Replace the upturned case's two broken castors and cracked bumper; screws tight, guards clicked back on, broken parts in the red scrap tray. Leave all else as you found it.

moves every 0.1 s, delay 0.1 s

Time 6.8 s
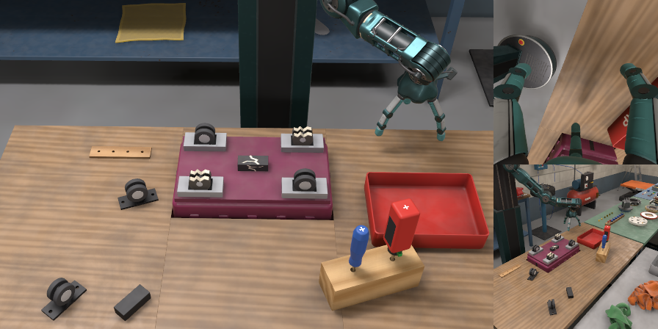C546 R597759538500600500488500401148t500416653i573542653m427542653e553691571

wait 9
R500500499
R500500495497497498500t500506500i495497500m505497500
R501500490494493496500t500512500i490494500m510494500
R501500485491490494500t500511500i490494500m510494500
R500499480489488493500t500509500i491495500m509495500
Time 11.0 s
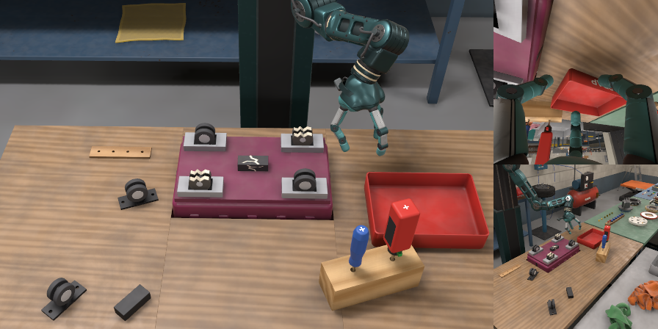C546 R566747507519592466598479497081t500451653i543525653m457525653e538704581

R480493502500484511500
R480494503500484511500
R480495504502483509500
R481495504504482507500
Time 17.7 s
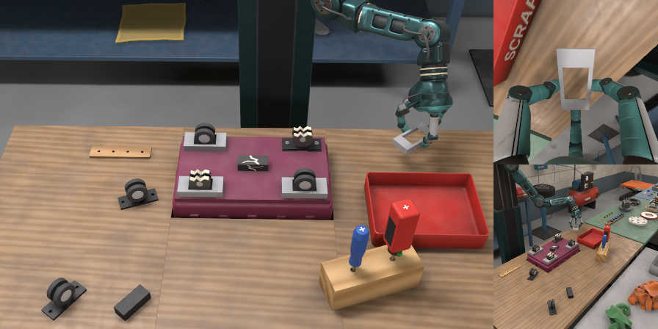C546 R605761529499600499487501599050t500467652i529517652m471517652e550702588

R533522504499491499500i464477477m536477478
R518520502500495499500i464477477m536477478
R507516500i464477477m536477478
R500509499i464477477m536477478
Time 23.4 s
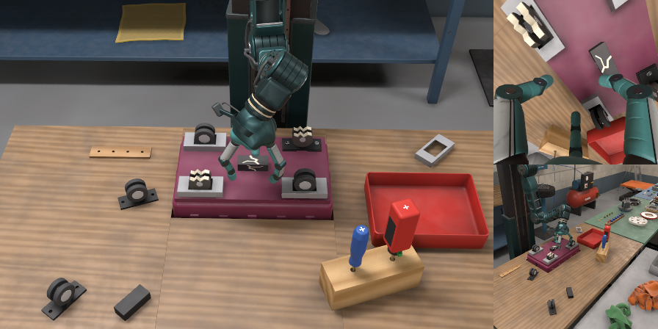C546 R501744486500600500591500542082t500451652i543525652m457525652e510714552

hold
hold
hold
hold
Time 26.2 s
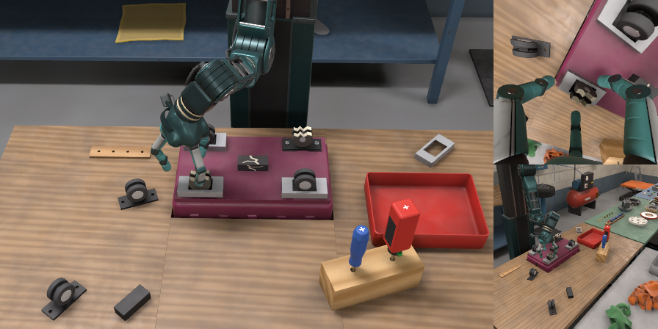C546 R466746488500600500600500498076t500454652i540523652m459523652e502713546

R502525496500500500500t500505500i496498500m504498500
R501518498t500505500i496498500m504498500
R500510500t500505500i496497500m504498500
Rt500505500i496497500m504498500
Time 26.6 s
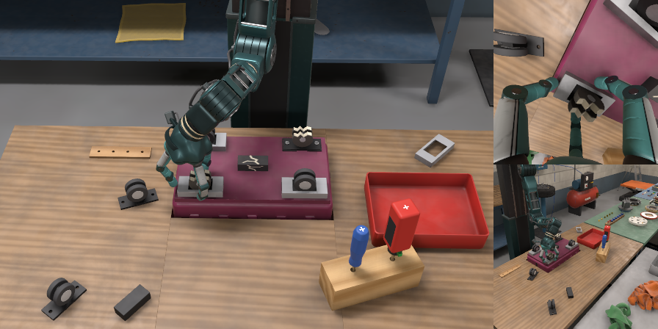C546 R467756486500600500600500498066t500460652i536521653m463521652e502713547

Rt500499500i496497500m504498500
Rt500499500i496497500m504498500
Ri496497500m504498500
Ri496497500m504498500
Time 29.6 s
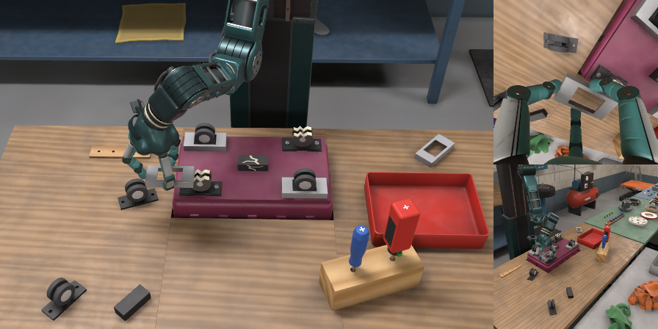C546 R450741476500600501600500497050t500466651i528516652m471517652e492706532

R469535484i461481477m539481477
R472538485i461481477m539481477
R473539485i461481477m539481477
R478536488i461481477m539481477
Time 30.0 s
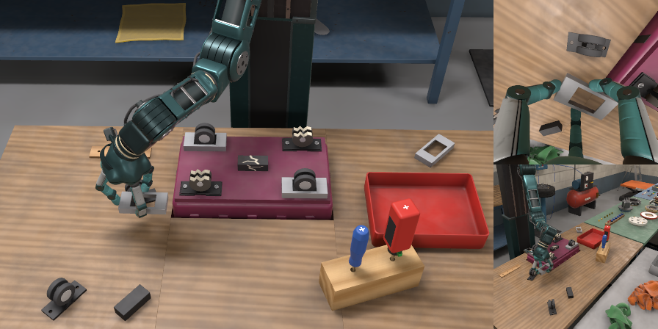C546 R436755469500600501600500497050t500466651i528516652m471517652e485701526

R485532491i461481477m539481477
R493525496i461481477m539481477
R498516499i461481477m539481477
R500508500i461481477m539482477
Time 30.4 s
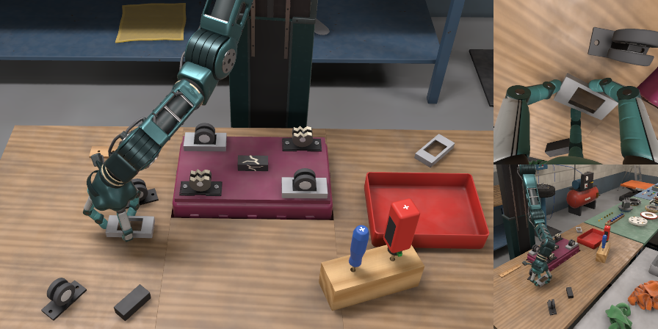C546 R429768465500600501600500497050t500466651i528516652m471517652e479695519

Ri461482477m539482477
Ri461482477m539482477
R501501500i461482476m539482477
Ri461482476m539482477
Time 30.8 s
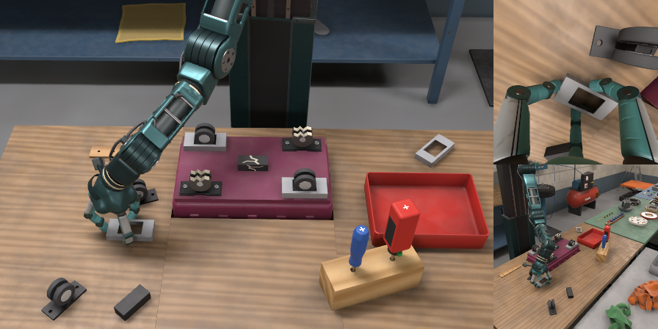C546 R429770465499600501600501497050t500466651i528516652m471517652e479694519

Ri461482476m539482477
Rt500515495i478490491m522490491
Rt500501500i500500501m501500500
Rt500499500i501500500m499500500
Rt500499500i501500500m499500500
Rt500498500i501500500m499500500
R500500500t500498500i501501500m499501500
R500493500t500494500i506503500m495503500
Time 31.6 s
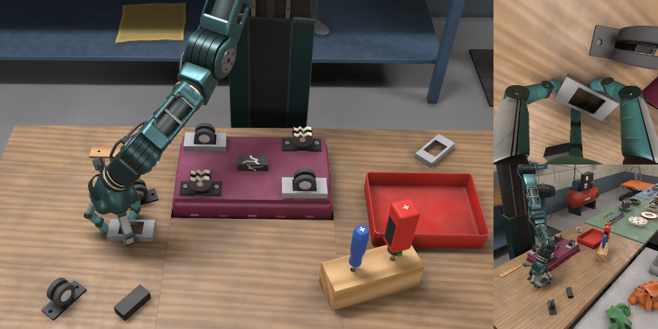C546 R429771465499600501600501497056t500463652i531518652m468518652e479694519

R501481501t500496500i507504500m494503500
R509473504500497500500i504503500m496502500
R521471510500492500500t500499500
R531471516501487500500
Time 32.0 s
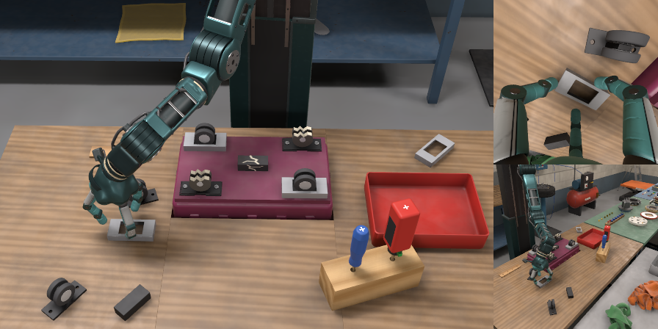C546 R431762466499600500600501500067t500459652i537521652m463521652e481697522

R537469519501483499500
R540468520500482499500
R541468520500482499500
R541469520501482499500
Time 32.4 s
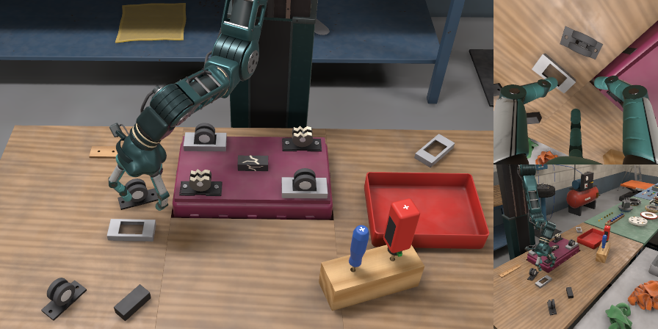C546 R447749474499600500597501523068t500458652i537521652m463521652e491707534

R542471521501481499500
R544476522500481499500
R546484523500481499500
R547494523501481500500
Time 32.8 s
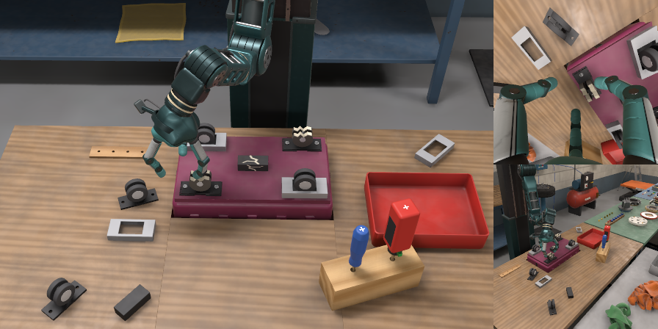C546 R465738483499600499587501548068t500458652i537521652m463521652e499712545

R549504524501481500500
R549510524501482499500
R548514524500482498500
R545515522500483499500
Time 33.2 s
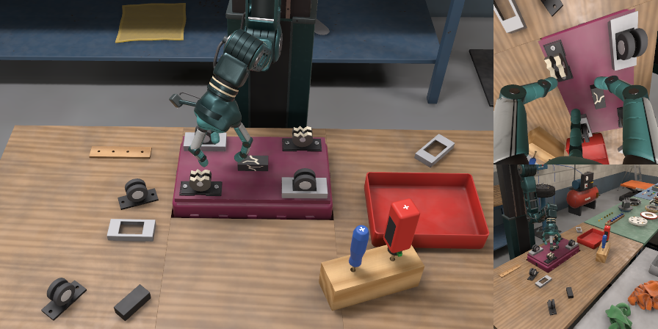C546 R485740494499600500571501570068t500458652i537521652m463521652e507715560

R540513520500485499500
R533510516500488499500
R524508512500491499500
R515506507500494499500
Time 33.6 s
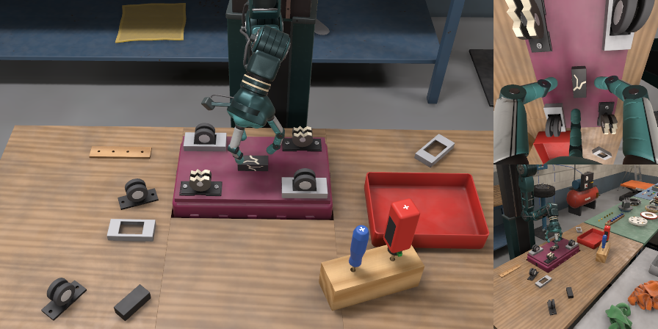C546 R501745502499600500555501583068t500458652i537521652m463521652e508716575

R507503503
hold
hold
hold
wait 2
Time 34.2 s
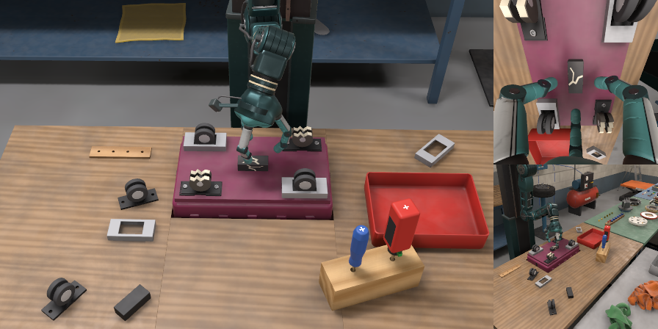C546 R504746503500600500552500585068t500458652i537521652m463521652e507715578

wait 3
R502512500t500503500i496498500m503498500
R503523500501499500500t500504500
R503526500t500504500i496498500m504498500
R501522500t500504500i496498500m504498500
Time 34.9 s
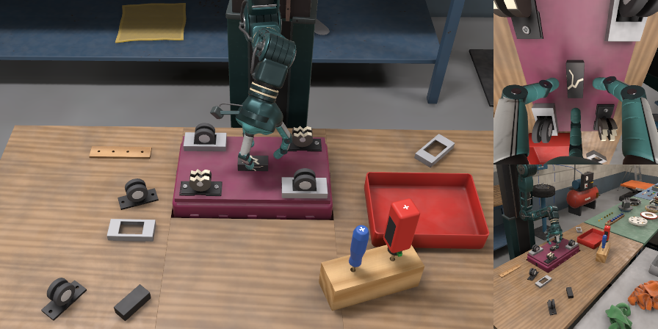C546 R505752503500600501551500586062t500461652i534519652m465520652e507715580

R500513500i496498500
Rt500503500i496498500m504498500
R500500500t500503500i496498500
Rt500503500i496498500m503498500
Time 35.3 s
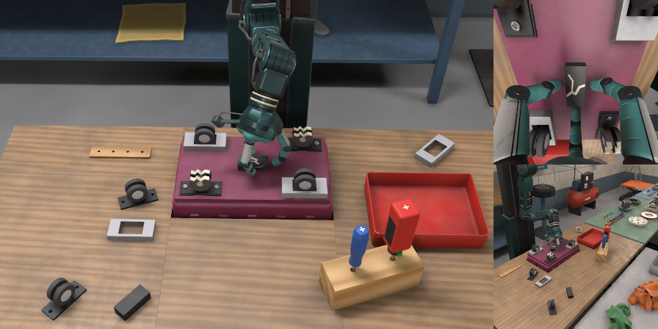C546 R505756503500600501551500586053t500465652i529517652m470518652e507715581

Rt500503500i496498500m503498500
Rt500503500i496498500m503498500
Rt500503501i496498500m503498501
Rt500503501i496498500m503498501
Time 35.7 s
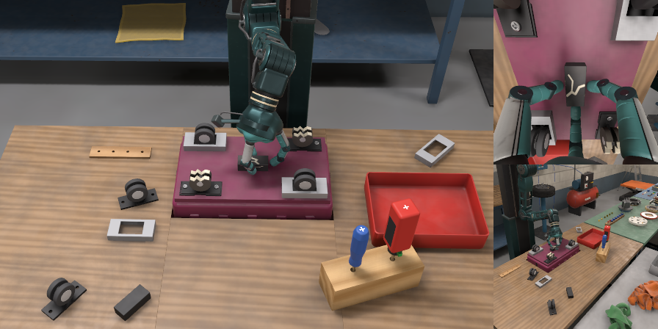C546 R505756503500600501551500586044t500469652i525514652m473516652e507715581

Rt500504500i496498500m504498500
Rt500505500i496498500m505497500
Rt500505500i496498500m505497500
Rt500500501i499500500m501499500
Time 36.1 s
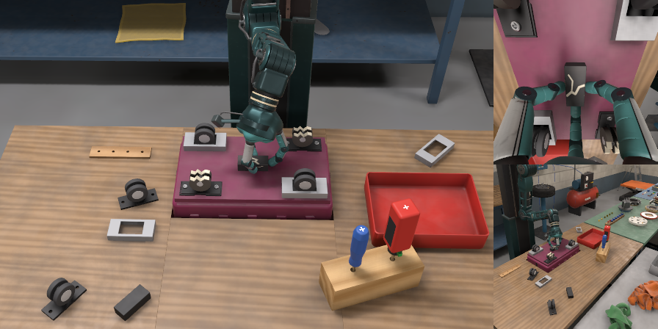C546 R505756503500600500551500586035t500474653i521512653m477513653e507715581

Rt500511495i485491492m515491492
Rt500523489i471483482m529483482
Rt500531482i463479472m537478472
Rt500529483
R499495500m535480474
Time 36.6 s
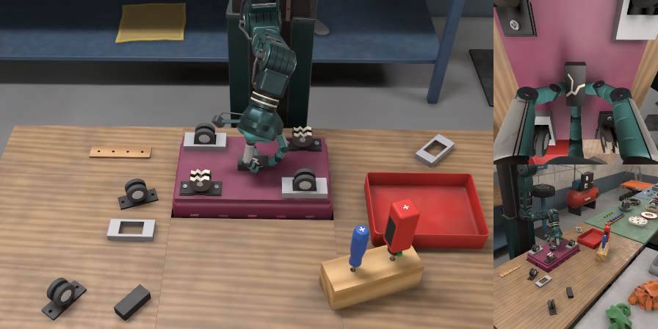C546 R505757503500600501551499586030t500476652i519511652m479512652e507715581

R499491500
R499488500
R500489500
R500490500
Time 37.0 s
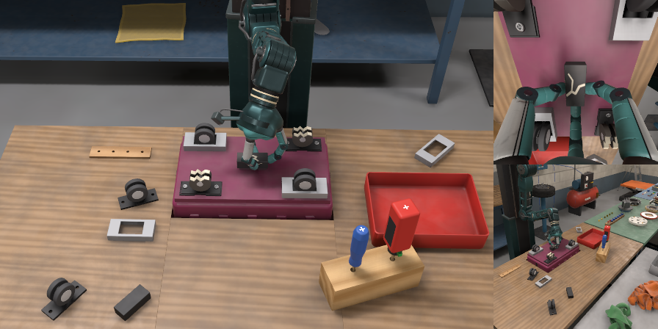C546 R505754503500600500551500586029t500476651i519511651m480512651e507715581

R500491500
R500494499
hold
hold
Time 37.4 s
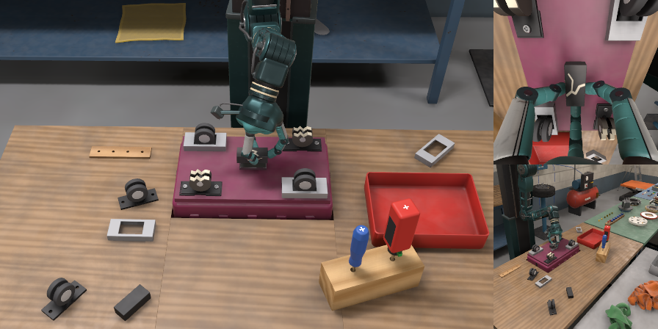C546 R505750503500600500551500586029t500476651i519511651m480512651e507715579

hold
R510494500
R522489499500499500500
R537489498500497500500
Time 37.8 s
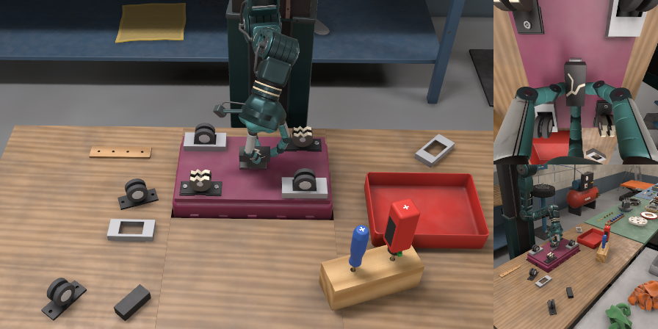C546 R508748503500600500551500586029t500476651i519511651m480512651e507715579

R549492498500496500500
R555492498500496500500
R555492498500497500500
R555492497501497500500
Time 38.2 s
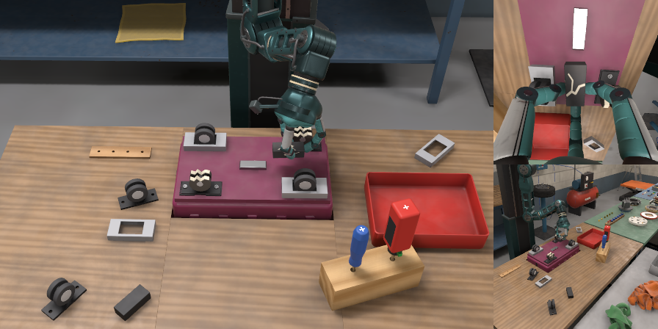C546 R528745502499600500547501588029t500476651i519511651m480512651e507716571

R555493497501496499500
R555497494500495499500
R554502490500496500500
R552508485501496500500
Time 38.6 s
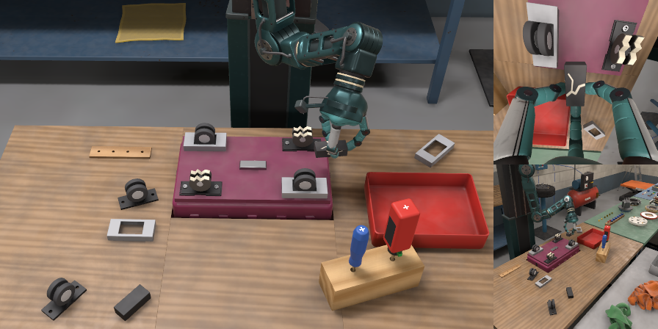C546 R551743500499600500541501591029t500476651i519511651m480512651e516715559

R549513480501496499500
R546518477500496499500
R544520475499496499500
R543522474500496500500
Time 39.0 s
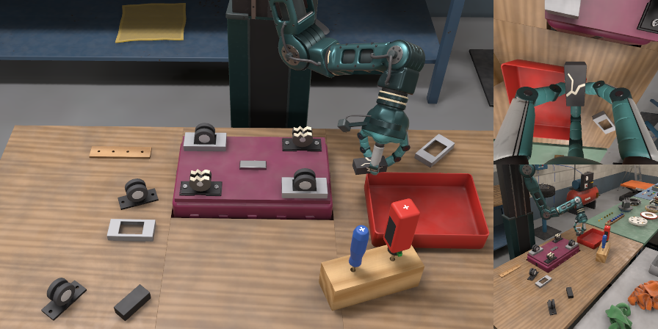C546 R572749492498600501536500593029t500476651i519511651m480512651e530711550

R543522474500496500500
R543522474499496499500
R541522474499496499500i465479473m534481475
R535523478499497499500
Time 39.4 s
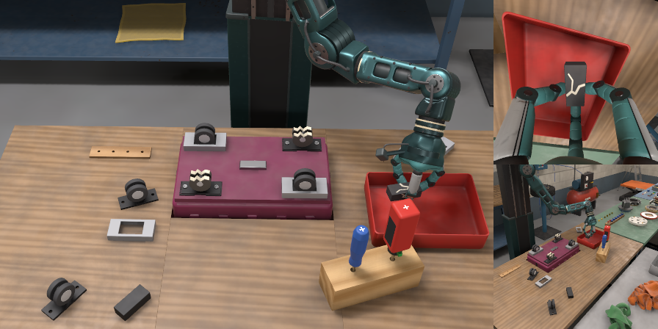C546 R590758481498600501531500595029t500476651i519511651m480512651e544703540

R527523483499497499500
R515521491
R504517497
R499511500500500499500
